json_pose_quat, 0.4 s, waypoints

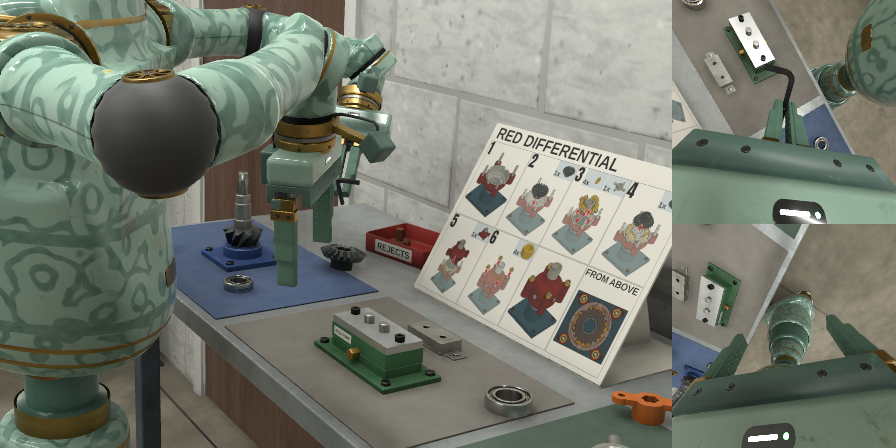R 335 -202 218, 2 11 -99, -25 -96 -11, 110. L 363 194 194, -15 -58 -80, -99 15 8, 6. Base. Camera 390 -1222 540, -2 96 -27, 100 3 3
{"right": {"position": [0.335, -0.202, 0.218], "rotation": [0.054, -0.990, 0.126, -0.002], "gripper": 0.110}, "left": {"position": [0.363, 0.194, 0.194], "rotation": [0.263, 0.628, -0.710, 0.179], "gripper": 0.006}, "base": [0.000, 0.000, 0.000]}

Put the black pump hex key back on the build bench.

{"right": {"position": [0.328, -0.226, 0.209], "rotation": [0.005, -0.992, 0.127, 0.004]}, "left": {"position": [0.342, 0.310, 0.184], "rotation": [0.202, 0.680, -0.695, 0.121], "gripper": 0.000}}
